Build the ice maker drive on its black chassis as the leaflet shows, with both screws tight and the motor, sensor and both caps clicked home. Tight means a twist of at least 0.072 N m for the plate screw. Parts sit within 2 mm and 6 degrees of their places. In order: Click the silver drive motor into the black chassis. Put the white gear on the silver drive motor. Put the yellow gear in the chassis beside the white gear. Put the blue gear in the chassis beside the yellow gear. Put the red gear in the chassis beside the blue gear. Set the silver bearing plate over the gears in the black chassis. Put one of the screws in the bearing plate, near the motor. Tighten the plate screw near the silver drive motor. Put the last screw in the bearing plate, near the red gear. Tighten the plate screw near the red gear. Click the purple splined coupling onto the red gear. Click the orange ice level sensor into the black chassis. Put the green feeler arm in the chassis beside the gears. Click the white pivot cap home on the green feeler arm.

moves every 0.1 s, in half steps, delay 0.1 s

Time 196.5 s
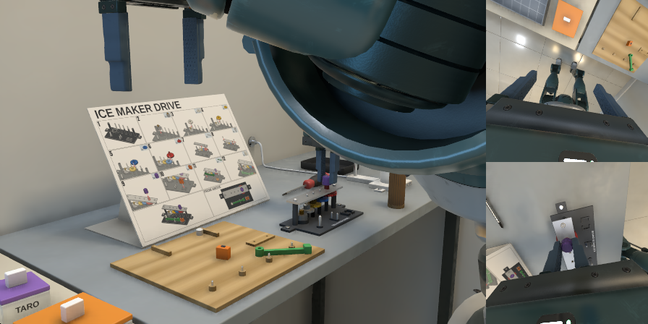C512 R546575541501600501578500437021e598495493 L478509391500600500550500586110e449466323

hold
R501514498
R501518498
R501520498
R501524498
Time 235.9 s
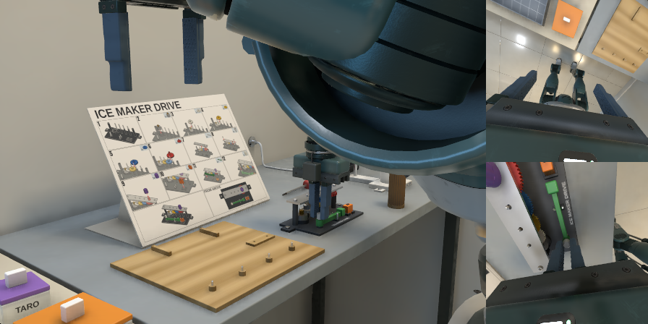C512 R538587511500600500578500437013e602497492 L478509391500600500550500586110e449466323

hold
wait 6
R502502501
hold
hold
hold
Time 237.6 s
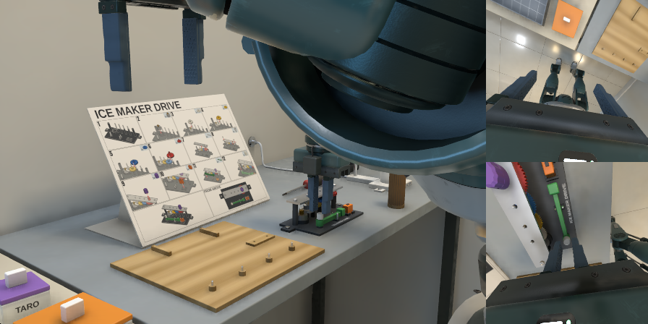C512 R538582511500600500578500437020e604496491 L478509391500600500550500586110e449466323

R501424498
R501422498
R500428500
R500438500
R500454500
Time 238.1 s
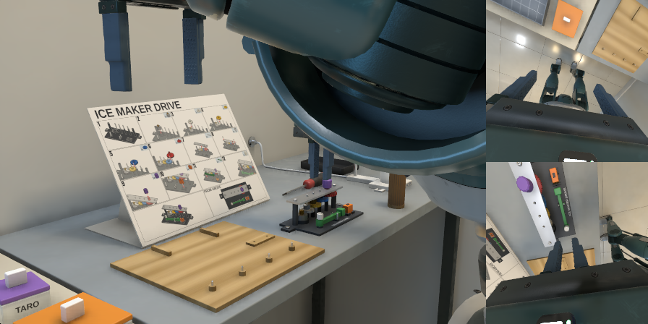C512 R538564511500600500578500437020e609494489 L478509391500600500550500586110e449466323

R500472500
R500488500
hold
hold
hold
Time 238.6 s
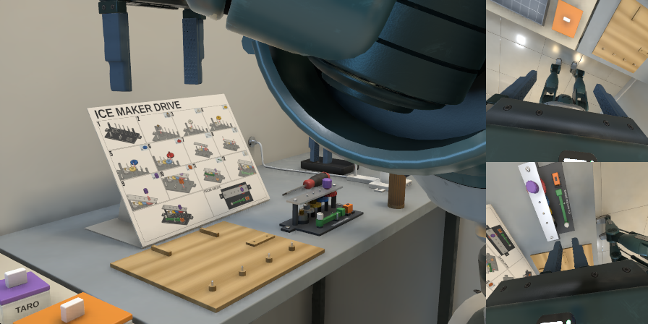C512 R538557511500600500578500437020e610494489 L478509391500600500550500586110e449466323

hold
R500500500
hold
hold
hold
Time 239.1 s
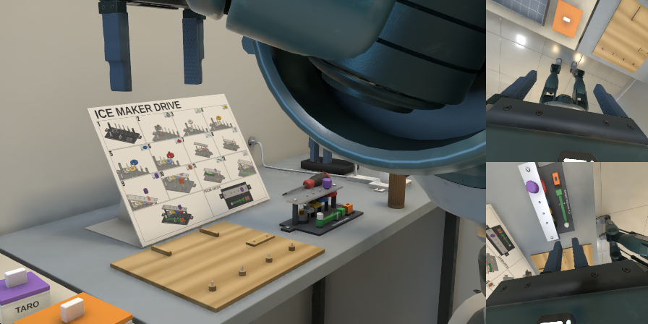C512 R538557511500600500578500437020e610494489 L478509391500600500550500586110e449466323

hold
hold
hold
hold
hold
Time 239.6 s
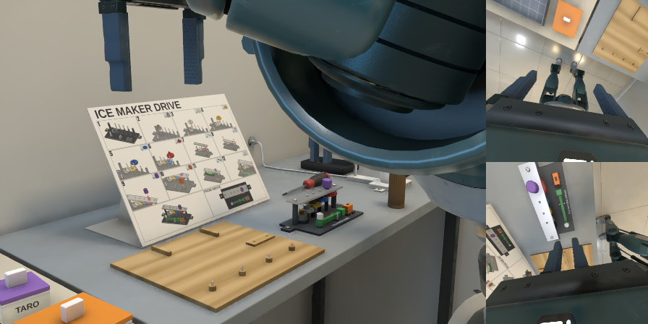C512 R538557511500600500578500437020e610494489 L478509391500600500550500586110e449466323

done
